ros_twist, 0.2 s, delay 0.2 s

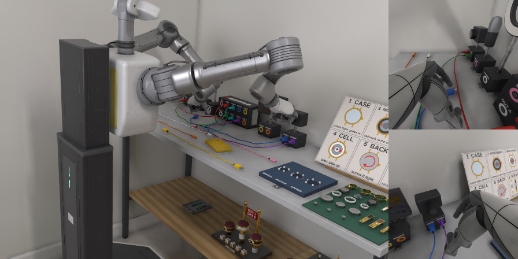R 646 -280 146, 40 42 -81, 72 -70 0, 22, tips 15 24 122, 17 77 124, 7 47 80, -11 44 71. L 643 241 46, 56 12 -82, 21 -98 -1, 34, tips 14 -16 126, 16 -85 126, 7 -47 80, -11 -43 71. Base. Camera -718 -1358 655, 60 73 -32, 78 -62 6

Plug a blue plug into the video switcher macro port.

right_twist: {linear: {x: 0.000, y: 0.000, z: 0.000}, angular: {x: 0.00, y: 0.00, z: 0.00}}
right_gripper: {position: 0.022}
right_thumb: {thumb_x: 0.000, thumb_y: 0.000, thumb_z: 0.000}
right_index: {index_x: 0.000, index_y: 0.000, index_z: 0.000}
right_middle: {middle_x: 0.000, middle_y: 0.000, middle_z: 0.000}
right_ring: {ring_x: 0.000, ring_y: 0.000, ring_z: 0.000}
left_twist: {linear: {x: -0.005, y: 0.008, z: -0.038}, angular: {x: 0.00, y: 0.00, z: 0.00}}
left_gripper: {position: 0.034}
left_thumb: {thumb_x: 0.000, thumb_y: 0.000, thumb_z: 0.000}
left_index: {index_x: 0.000, index_y: 0.000, index_z: 0.000}
left_middle: {middle_x: 0.000, middle_y: 0.000, middle_z: 0.000}
left_ring: {ring_x: 0.000, ring_y: 0.000, ring_z: 0.000}
cmd_vel: {linear: {x: 0.000, y: 0.000}, angular: {z: 0.00}}
